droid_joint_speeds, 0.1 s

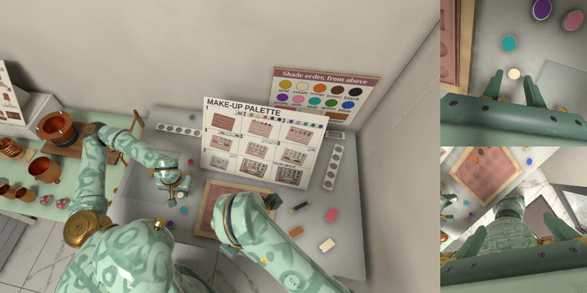R joints 151 34 -78 106 -95 143 -149, 322 -130 325, 0 0 -100, 0 -100 0, 110. L joints 111 51 -88 137 -119 111 -99, 377 181 33, 0 -1 -100, -52 86 0, 40. Torso joints 208. Base. Camera 228 -190 935, 38 35 -86, 62 -78 -5

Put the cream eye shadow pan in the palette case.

[0.00, 0.00, 0.00, 0.00, 0.00, 0.00, 0.00, 0.00, -0.13, -0.02, -0.09, 0.01, -0.14, -0.10, 0.08, 0.63, 0.000, 0.000, 0.000, 0.00]
